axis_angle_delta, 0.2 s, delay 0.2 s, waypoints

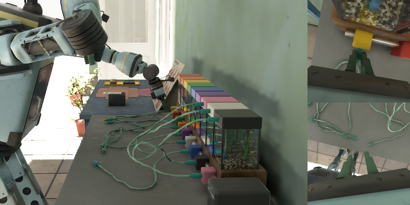R 283 -138 1174, 19 10 -98, 44 -90 -1, 30. L 608 449 877, 39 0 -92, 1 -100 0, 12. Base. Camera 420 -1527 1294, 6 98 -19, 100 -6 1

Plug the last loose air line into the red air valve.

right position: 0.0 0.0 0.1; rotation: -0.40 -0.91 -0.07 0.2
left position: 0.0 -0.2 0.2; rotation: -0.95 -0.31 -0.04 0.3; gripper: 3.1
base: 0.0 0.0 0.0
